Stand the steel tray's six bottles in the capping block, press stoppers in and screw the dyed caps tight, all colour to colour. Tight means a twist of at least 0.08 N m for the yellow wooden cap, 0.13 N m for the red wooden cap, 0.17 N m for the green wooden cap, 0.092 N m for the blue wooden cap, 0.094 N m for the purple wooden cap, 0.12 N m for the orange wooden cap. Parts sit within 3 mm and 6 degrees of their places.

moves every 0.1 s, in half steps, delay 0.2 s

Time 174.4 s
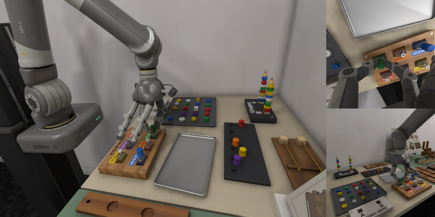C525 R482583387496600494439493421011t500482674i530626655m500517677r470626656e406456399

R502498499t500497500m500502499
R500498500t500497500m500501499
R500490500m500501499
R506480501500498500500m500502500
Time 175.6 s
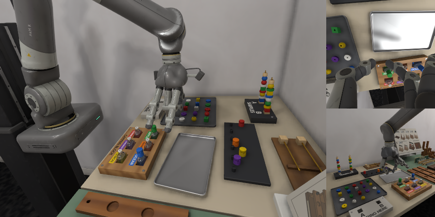C525 R508574390496600493464492407026t500475675i530622659m500524678r470625657e425462392

R617516514500464497500
R617516514500464497500
R615514512500464497500e586568490
R613514512499466498500e582574495
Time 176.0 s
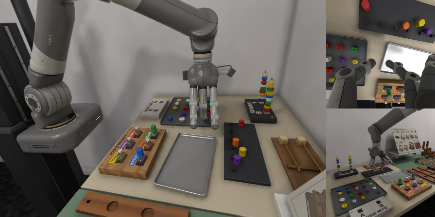C525 R534577393498600493490493401026t500474675i530622659m500524678r470625657e446475389

R604514511499468498500
R589512510500472497500
R562508508500482497500
R538506504500488497500
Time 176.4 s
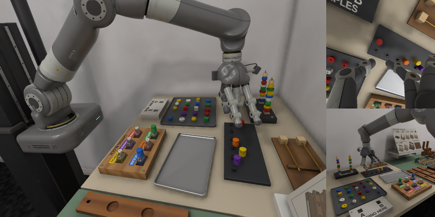C525 R557580396500600493515493401026t500474675i530622659m500524678r470625657e463491390

R517502502
hold
hold
R500502500
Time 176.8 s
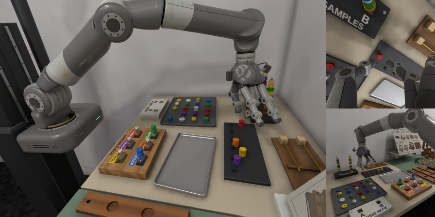C525 R564580396501600493523493403026t500474675i530622659m500524678r470625657e466496391

R500504500
R500512500
R500522500
R501536502
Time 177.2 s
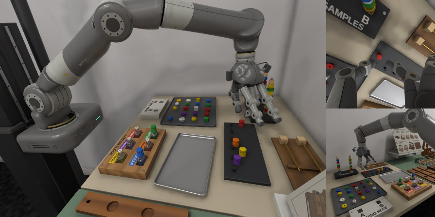C525 R564580396502600493522493403026t500474675i530622659m500524678r470625657e466496391

R501542502
R500538500
R498528501
R498514501
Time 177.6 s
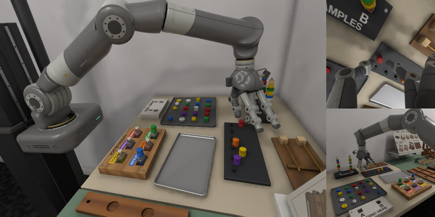C525 R564588397501600493522493403026t500474675i530622659m500524678r470625657e468498390

R500504500
hold
hold
Rt500503500i500502498m500496500
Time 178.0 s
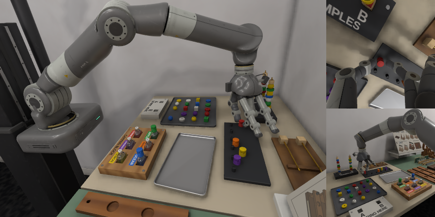C525 R564590397502600493522493403026t500474675i530622659m500524678r470625657e468499390

Rt500504500
Rm500495500
Rt500504500i500503497m500495500
Rt500504500m500495500
Rt500499500m500499500
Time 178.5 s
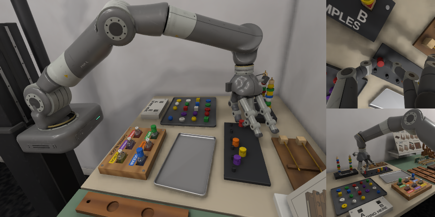C525 R564590397502600493522493403018t500478675i530621660m500519678r470625657e468498390

Rt500503498i500503498m500493497r500498502
Rt500508497i500499501m500487494r500493506
Rt500511496i500494504m500484493
R497490500500496500500i500492506r500492506
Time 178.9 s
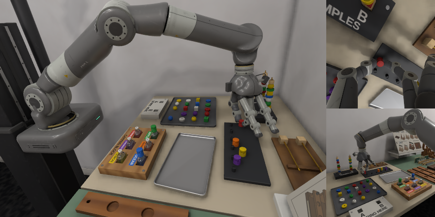C525 R564590397502600493522493403015t500478675i530622660m500517677r470623658e468498390

R490478500500490500500t500511496i500492506r500492506
R473470498500474500500i500492505r500492506
R455472497500454500500i500492505r500492505
R434476495500430500500i500492505r500492505e438436465
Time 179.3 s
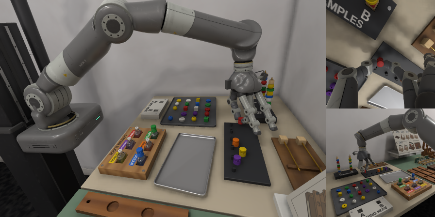C525 R562586397502600493532493406014t500479675i530612667m500517677r470613666e465494389

R416484496500414500500i500492505r500492505e424432457
R405486495500402500500i500492505r500492505e417432458
R402486494501398502500i500492504r500492505e415438462
R405488495500400503500e417450468
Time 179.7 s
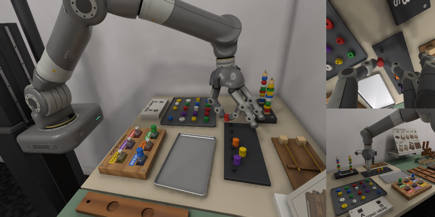C525 R545581396507600496582492443014t500479675i530602673m500517677r470604672e449479381

R410490494500404503500e422458474
R411490495500406503500i500497501e425462477
R414488496501408502500
R415490494501410502500
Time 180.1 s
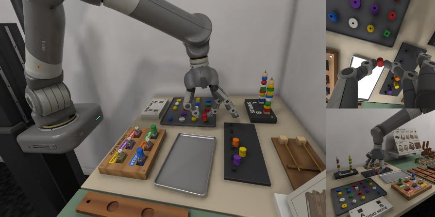C525 R524578395508600500599492514014t500479675i530597675m500517677r470598675e431469375

R418490495500412503500
R421490495500414503500
R425490494500418503500e439484496
R428490495500424503500
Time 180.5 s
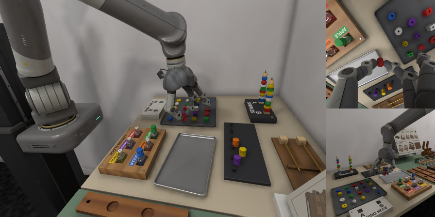C525 R506576394506600505567492574014t500479675i530595676m500517677r470598675e415463374

R434492495501428504500
R443492498502436503500
R449492496501442502500
R448492497501444502500e456490511
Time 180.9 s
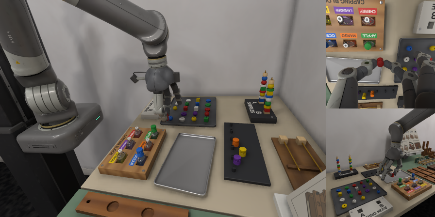C525 R491574393502600507518493598014t500479675i530595676m500517677r470598675e403460375

R446494499501442502500e455500481
R445494497498438501500e451512449
R441492495500436500500e448520439
R442492497501438502500
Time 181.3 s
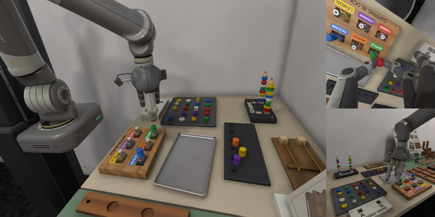C525 R479572392499600506473494596014t500479675i530595676m500517677r470598675e393460371

R446492499500442503500
R460496498500454503500
R474498499500472503500
R487500500501486502500
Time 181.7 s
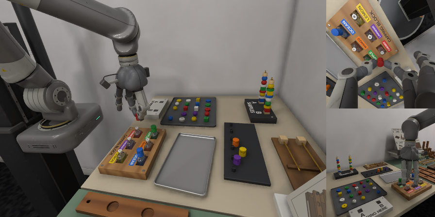C525 R467570392496600505435494576014t500479675i530595676m500517677r470598675e383465359

hold
hold
R501502502498500501500
R500502500
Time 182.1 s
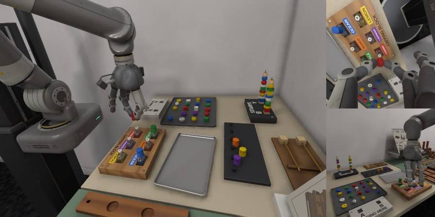C525 R465570392495600506430493571014t500479675i530595676m500517677r470598675e382466356

hold
R500506500500496500500
R501510502500488500500
R501518502500476500500e509504496
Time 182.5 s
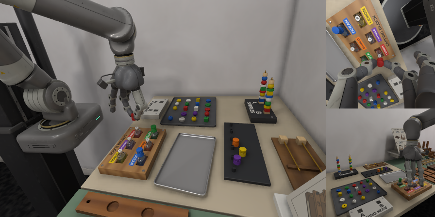C525 R465570392495600505429493570014t500479675i530595676m500517677r470598675e382466357

R501528502500462500500e516506491
R501532502500460500500e519508485
R501528502500468500500e516506485
R500524500500480500500e511504491
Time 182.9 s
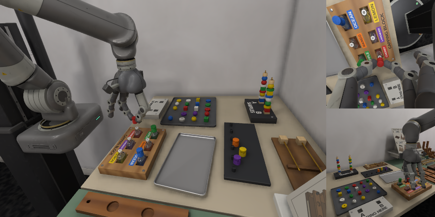C525 R465575392494600503414493551014t500479675i530595676m500517677r470598675e386467355

R500522500
R500520500
R500518500
R500512500
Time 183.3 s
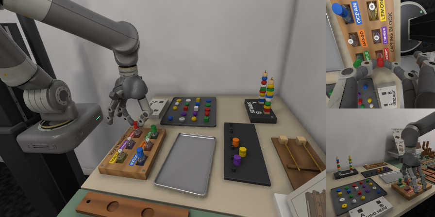C525 R465580392493600503410493543014t500479675i530595676m500517677r470598675e389468354

hold
R500504500
hold
hold
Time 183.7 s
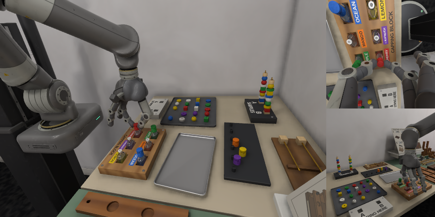C525 R465581392494600503410493543014t500480675i530595676m500517677r470598675e390468354

R500504500500508500500
R500504500500522500500
R500504500500548500500
R500504500500574500500e481478537
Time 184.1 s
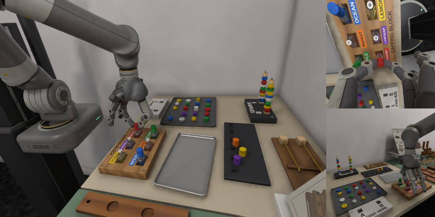C525 R465581392494600503414493550014t500480675i530595676m500517677r470598675e389467354

R499504498500592500500
R499504498500602500500e476474554
R499504498502604499500
R500504500502604499500e478476557
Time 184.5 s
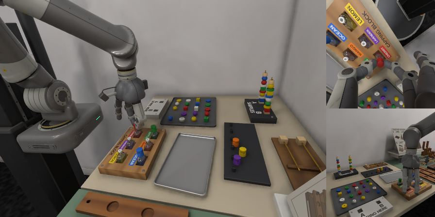C525 R465581392497600506463493593014t500480675i530595676m500517677r470598675e386462364

R500504500500598500500
R500504500500588500500
R500504500500582500500
R499504498500582500500e485502504
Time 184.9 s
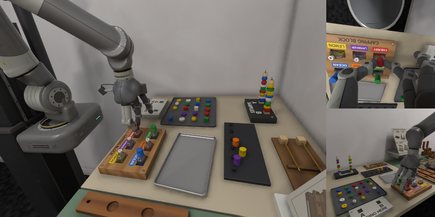C525 R465581392503600506536493593014t500480675i530595676m500517677r470598675e382458376

R500504500500582500500e485506484
R500504500502580499500e488506481
R498504501502580499500e490504487
R498504501500580500500e493504490
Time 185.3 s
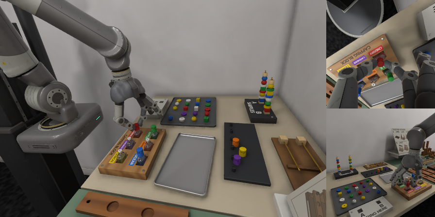C525 R465581392506600504583493555014t500480675i530595676m500517677r470598675e380458376

R500504500500582500500e496502495
R501504502500584500500e498500501
R501504502500586500500e502498506
R501504502500588500500e504496509
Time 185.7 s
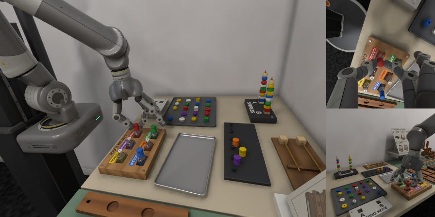C525 R465581392507600499600493495014t500480675i530595676m500517677r470598675e380458375

R501504502502592499500e505496514
R501504502502594499500
R500504500500596500500
R501504502500598500500
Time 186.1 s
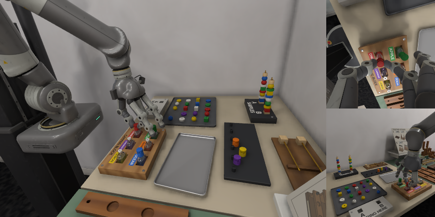C525 R465581392505600495573493432014t500480675i530595676m500517677r470598675e382457379

R501504502500600500500
R503504500500602500500
R503504500500604500500
R502504499500602500500e513500500
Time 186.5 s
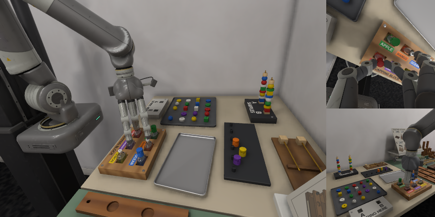C525 R465581392500600493505493400014t500480675i530595676m500517677r470598675e386456386

R502504499500598500500e511504479
R502504499500594500500e509504473
R502504499500590500500e507506470
R500504500500574500500e504506469
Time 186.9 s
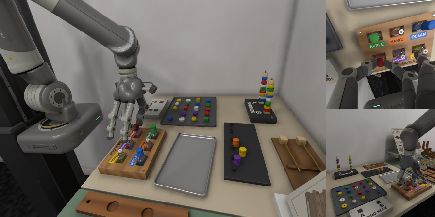C525 R465581392495600495435493424014t500480675i530595676m500517677r470598675e389456384

R500504500500550500500e501504482
R500504500500528500500
hold
hold
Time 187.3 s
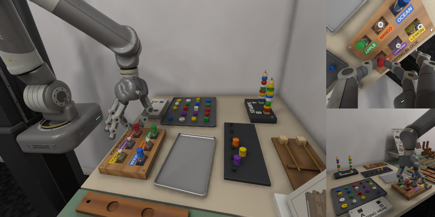C525 R465581392494600497410493457014t500480675i530595676m500517677r470598675e390457381

Rm500487496
Rt500505498m500493498
R500502500t500499500m500499500
Rt500498500m500501500
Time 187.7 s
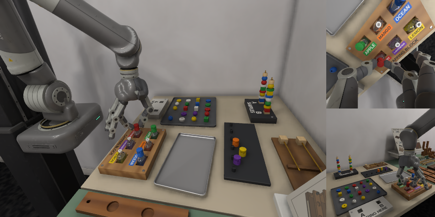C525 R465581392494600497410493457014t500480675i530595676m500517677r470598675e390457381

R500500500500498500500t500497500m500503500
R501502502500486500500t500497500
R503502500500470500500
R502502499500444500500t500499500i500505497m500502500r500505497
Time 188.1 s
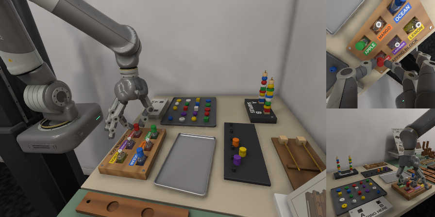C525 R465581392494600497412493453020t500477675i530595676m500520678r470598675e389457380

R500502500500420500500t500499500i500516491m500503500r500515491
R500504500500404500500i500517491r500520487
R500504500500396500500t500498501i500521487r500519487
R499502498500394500500i500516489r500512491
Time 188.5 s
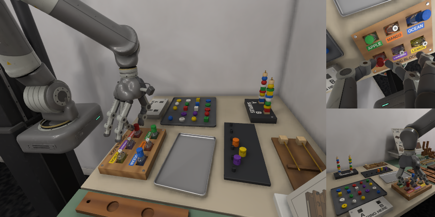C525 R465581392496600494451493413024t500475675i530607670m500522678r470611668e389460370

R500502500500394500500i500511491m500501501r500507494
R498502501500394500500i500506495r500504496
R498504501500396500500m500501500
R500502500500398500500i500504496r500504496
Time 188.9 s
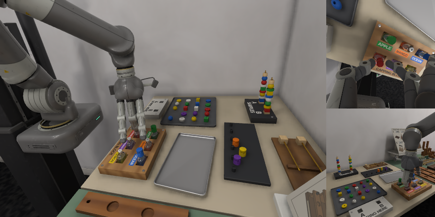C525 R465581392502600493530493405027t500474676i530621660m500524678r470622660e387467355

R500502500500398500500i500502498r500503497
R500502500500400500500
R499502498500402500500i500503497
R502504499498406501500r500503497
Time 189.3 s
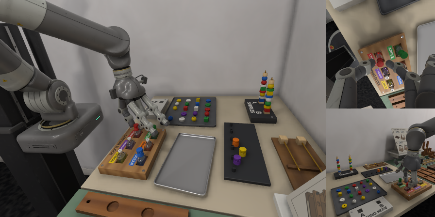C525 R465581392507600497589493454027t500474676i530622659m500524678r470620661e385476342

R500504500498408501500r500503497
R500502500500408500500
R500502500500408500500r500503497
R500502500500408500500r500503497
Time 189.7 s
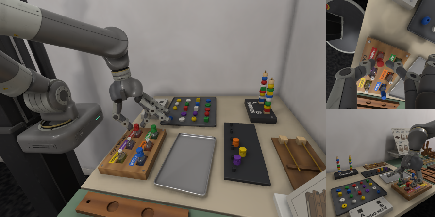C525 R465581392507600502597493524027t500474676i530622659m500524678r470618663e385484333

R503502500500406500500r500503497
R500504500498408501500r500504496
R500504500498408501500e517526479
R502504499500408500500r500506495
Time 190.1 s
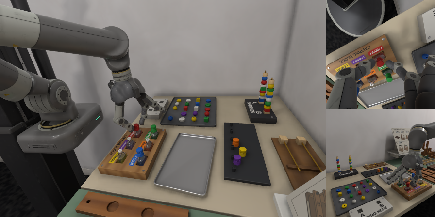C525 R465581392504600506557493582027t500474676i530622659m500524678r470615665e388490328

R502504499500408500500
R501504502499406498500e525524483
R501504502499406498500r500505496e527526482
R500506500500408500500r500505496
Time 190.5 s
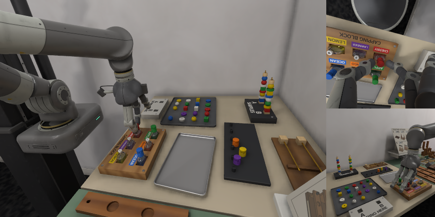C525 R465581392500600507490493599027t500474676i530622659m500524678r470618663e392497323

R500506500498418501500r500505496
R500504500498440501500r500505496e516502501
R500502500500464500500
R500502500500484500500
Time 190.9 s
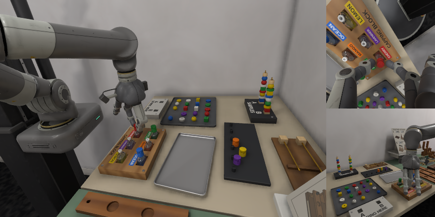C525 R465582392495600505435493576027t500474676i530622659m500524678r470623659e397499322

hold
Rr500502498
hold
Rt500505500i500503497m500496500r500502498
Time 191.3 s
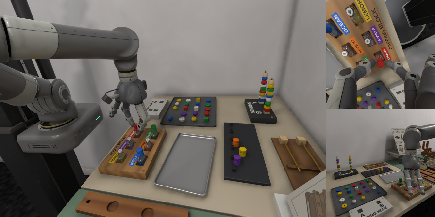C525 R465582392495600505430493571027t500474676i530622659m500524678r470623659e397499322

hold
Rt500505500m500496500
Rt500505500i500503497m500496500
Rt500505500m500496500
Rt500501500m500495500
